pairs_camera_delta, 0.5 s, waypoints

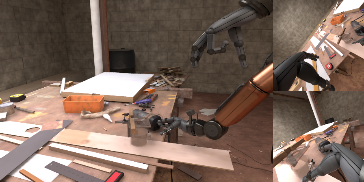R 103 151 817, -94 33 13, 2 -30 95, 81, tips 13 -10 103, 18 89 104, 3 90 105, -11 90 102. L 181 -61 431, 1 96 28, 96 7 -26, 81, tips 13 11 103, 20 -89 104, 5 -89 105, -9 -34 56. Camera 1175, -1 -96 -28

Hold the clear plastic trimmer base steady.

R: position x=-88 y=+40 z=+21 rotation rx=+0.0 ry=-0.9 rz=-0.4 | L: position x=+0 y=+0 z=+0 thumb thumb_x=+0 thumb_y=+0 thumb_z=+0 index index_x=+0 index_y=+0 index_z=+0 middle middle_x=+0 middle_y=+0 middle_z=+0 ring ring_x=+0 ring_y=+0 ring_z=+0
